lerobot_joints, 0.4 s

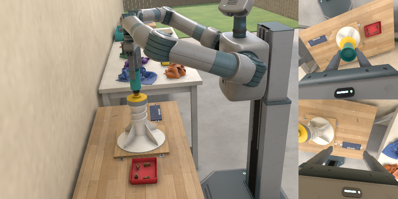R joints 117 45 -97 106 -68 97 59, 554 -247 363, 0 0 -100, 3 -100 0, 128. L joints 114 19 -91 92 113 -97 -116, 575 35 387, 0 1 -100, 17 98 1, 57. Torso joints 633. Base. Camera 496 1434 869, 1 -91 -41, -100 2 -8
{"right_j1.pos": 117.1, "right_j2.pos": 45.4, "right_j3.pos": -96.8, "right_j4.pos": 106.0, "right_j5.pos": -68.4, "right_j6.pos": 96.8, "right_j7.pos": 59.3, "right_grip.pos": 100, "left_j1.pos": 114.2, "left_j2.pos": 18.9, "left_j3.pos": -90.5, "left_j4.pos": 91.9, "left_j5.pos": 112.9, "left_j6.pos": -96.6, "left_j7.pos": -115.8, "left_grip.pos": 45, "t1.pos": 632.7, "forward.pos": 0.0, "left.pos": 0.0, "turn_left.pos": 0.0}

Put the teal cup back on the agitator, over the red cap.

{"right_j1.pos": 117.1, "right_j2.pos": 45.5, "right_j3.pos": -96.8, "right_j4.pos": 106.1, "right_j5.pos": -68.4, "right_j6.pos": 96.7, "right_j7.pos": 59.3, "right_grip.pos": 100, "left_j1.pos": 111.5, "left_j2.pos": 19.6, "left_j3.pos": -92.6, "left_j4.pos": 95.2, "left_j5.pos": 110.3, "left_j6.pos": -93.0, "left_j7.pos": -114.3, "left_grip.pos": 43, "t1.pos": 633.4, "forward.pos": 0.0, "left.pos": 0.0, "turn_left.pos": 0.0}
